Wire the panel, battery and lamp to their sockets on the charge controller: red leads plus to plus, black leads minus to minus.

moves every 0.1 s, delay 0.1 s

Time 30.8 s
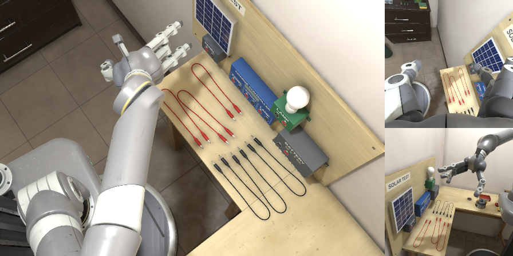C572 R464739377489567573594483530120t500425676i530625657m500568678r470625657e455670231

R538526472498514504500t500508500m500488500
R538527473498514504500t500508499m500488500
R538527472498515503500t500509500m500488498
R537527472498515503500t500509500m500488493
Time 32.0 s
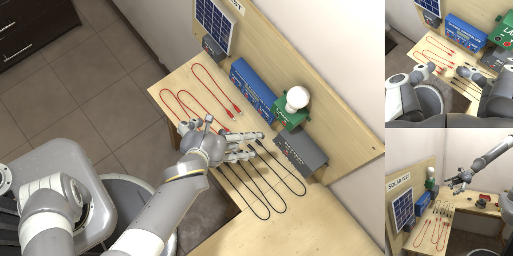C572 R513777338529572563592498461043t500459668i530625657m500525660r470625657e447666232

R533530472497519498500t500508496
R533529472497519497500t500506499
R533528471497519496500t500505501
R534528470497519495500t500507501
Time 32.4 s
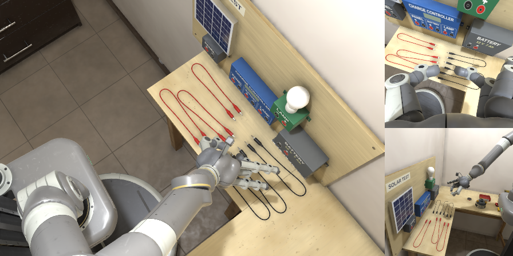C572 R528790325546573551577495437029t500469657i530625657m500522660r470625657e456663243

R534528470497519495500t500505499i500499501m500495498r500499501
R533529471497519495500t500503500i500500499m500499500r500500499
R533530472497519495500t500503499i500499501m500495498r500499501
R532532473497519495500t500508497i500496503m500489495r500496503
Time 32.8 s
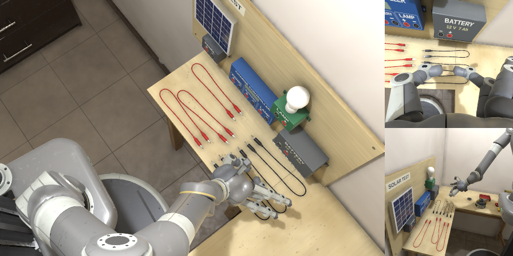C572 R541801313560571536559490420021t500475658i530624657m500519659r470624657e470668250

R532534473497519494500t500501500i500504497m500503501r500504496
R531535474497518494500i500503497r500503497
R530536477497517495500m500508503
R529538480498517496500m500503501
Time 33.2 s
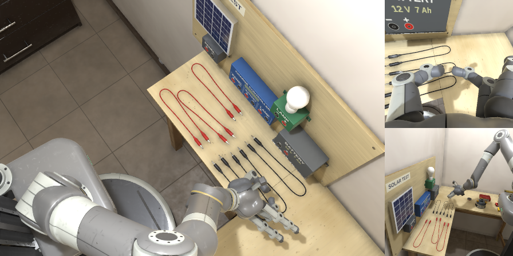C572 R557818298574566512531483406017t500478657i530624658m500518659r470624658e486683251

R527540484498516496500
R523540488499513497500
R516533494499509498500
R509524498500506499500
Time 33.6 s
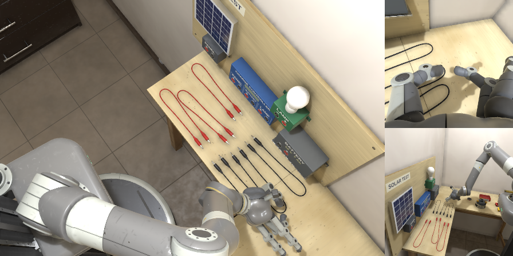C572 R568835289578563494508480402021t500477658i530624657m500521660r470624657e499703254

R504512501500503499500
hold
hold
hold
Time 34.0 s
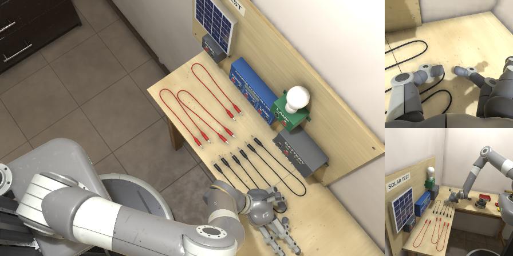C572 R570842288578562489503479402021t500477658i530624657m500521660r470624657e503710255

hold
R501500501
R501500501
hold
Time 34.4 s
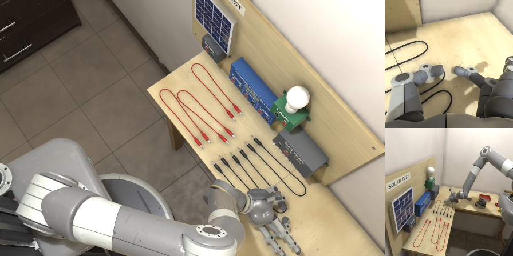C572 R571842288578561489503479402021t500477658i530624657m500521660r470624657e503710255

hold
R500505500
R500511500
R501513500
R501512499
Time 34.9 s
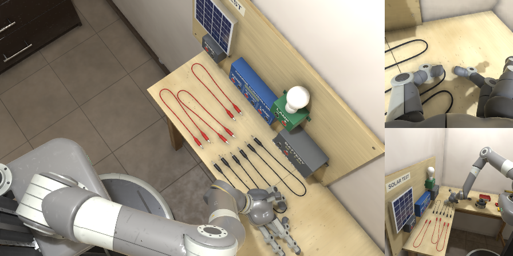C572 R571844288578561489503479402021t500477658i530624657m500521660r470624657e504712255

R503510494
R508510488t500498502
R514509479
R518509472
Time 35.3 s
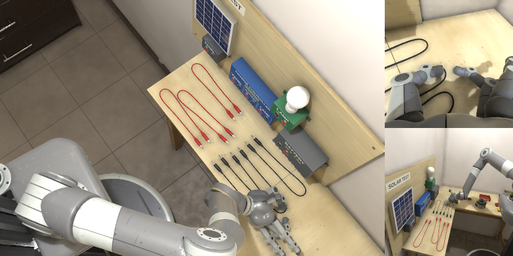C572 R572845288578562492504482402021t500476657i530624657m500521660r470624657e503713254

R518509466t500500502
R518509461t500501502
R516509459
R514509458
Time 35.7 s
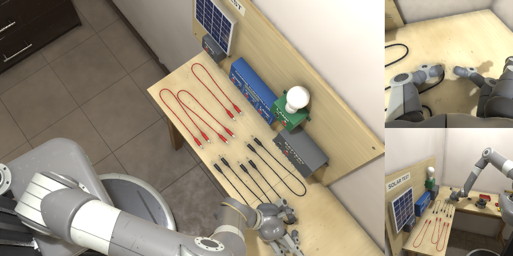C572 R579845276578562492504482402023t500474658i530624657m500521660r470624657e501712249

R512510457t500503501
R510510457
R508510457t500504501e494509482
R506510457t500504501e493509482
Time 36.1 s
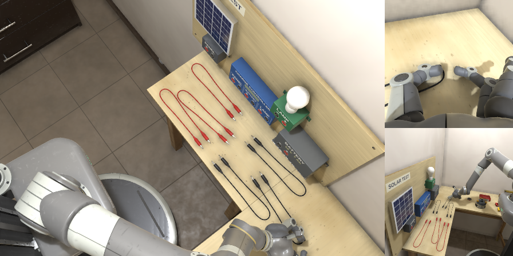C572 R584845261578562492504482402023t500474658i530624657m500521660r470624657e498712242

R503510461t500504501e495508487
R502510465e496508489
R501510473t500504500e497508491
R500510478e499508494
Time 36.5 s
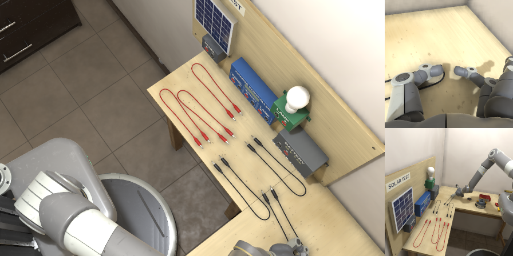C572 R586845247578562491503482402022t500476659i530624657m500521660r470624657e494713234

R500510486e501507498
Re503507501
hold
hold
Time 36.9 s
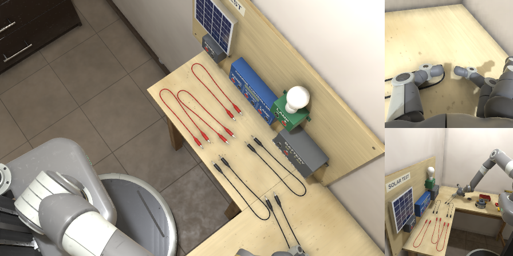C572 R586845242578562491503482402021t500477658i530624657m500521660r470624657e492714232

R496496500497502500500
R493482508497503501500
R491469524497502500500t500501499
R485466536499502501500t500498499
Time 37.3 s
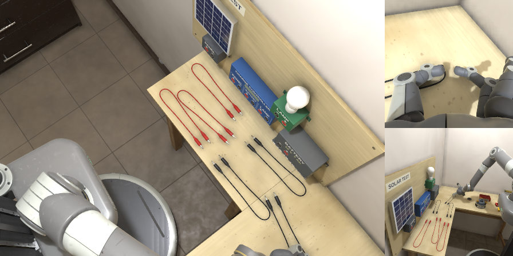C572 R584840245577562488500481402019t500479658i530624657m500521660r470624657e492709234

R482469542500503501500
R480473544500504502500t500498500
R479477547500504502500
R478479548500503502500
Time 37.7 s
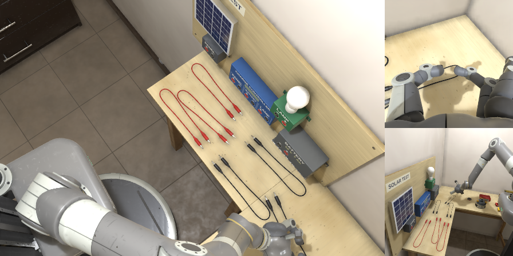C572 R577827263575564485496481402020t500477658i530624657m500521660r470624657e492694247

R478481548501503502500
R477483548501504502500e497482533
R476486548500504501500
R475488549500504501500
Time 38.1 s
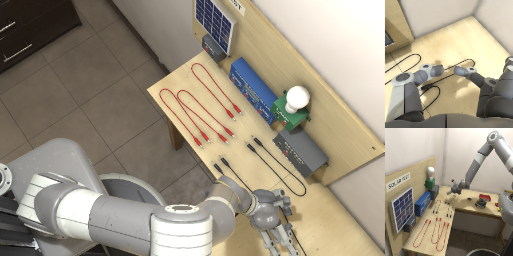C572 R567819284573566482492482402021t500477658i530624657m500521660r470624657e491684262

R475490549500504501500
R474493549500504501500e500494537
R473496548500504500500e502499536
R473499548500504500500e503503538
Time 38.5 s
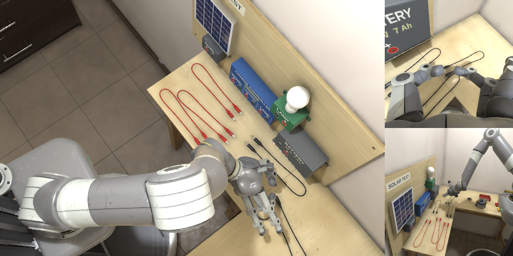C572 R556815306571567478486483402021t500477658i530624657m500521660r470624657e491679279

R473502549500504500500e504506540
R473504549500503499500e503509542
R473505548500503499500e501511543
R474506548500503499500e499513544
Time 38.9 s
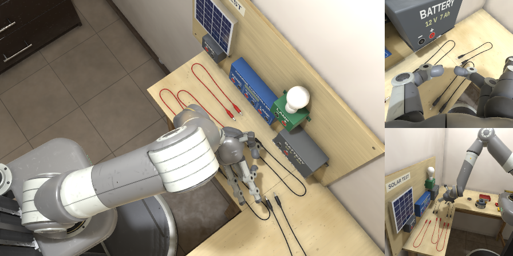C572 R544816327571566474481483403021t500477658i530624657m500521660r470624657e493682296

R475506549500502498500e498514544
R475507549500502498500e496516544
R477509549e494518543
R479512549500502499500e494522542
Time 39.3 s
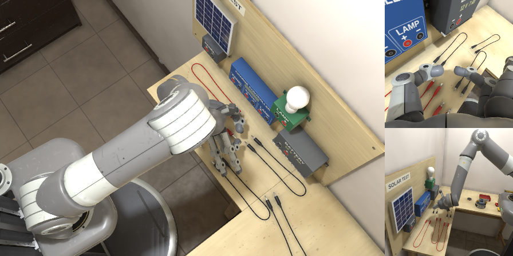C572 R533818349571564472477484404021t500477658i530624657m500521660r470624657e492688316

R482517549500502498500e494528543
R487523547500502498500e494532541
R494529540e496537535
R500533532501501499500e499538526
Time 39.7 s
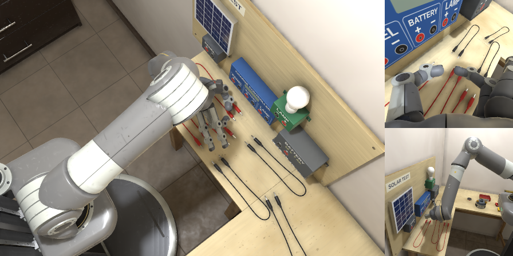C572 R526827370572562469473484405021t500477658i530624657m500521660r470624657e489700335

R504530521
R506522511
R505511504
hold
